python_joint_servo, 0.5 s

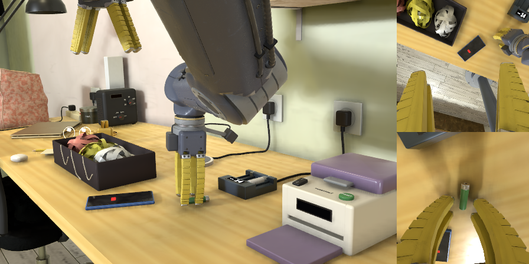R joints 57 1 -54 43 78 -103 -55, 717 -40 15, -1 5 -100, -86 -50 -1, 33. L joints 86 19 -75 63 125 -126 80, 741 150 326, 0 0 -100, -11 -99 0, 110. Camera -101 -339 337, 93 31 -20, 31 -95 -3
right.servo_j([0.996, 0.012, -0.943, 0.748, 1.363, -1.799, -0.968])
right.gripper.move(0.033)
left.servo_j([1.507, 0.333, -1.305, 1.094, 2.175, -2.193, 1.399])
left.gripper.move(0.110)

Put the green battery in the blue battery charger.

right.servo_j([0.993, -0.054, -1.186, 0.811, 1.027, -1.923, -0.655])
right.gripper.move(0.032)
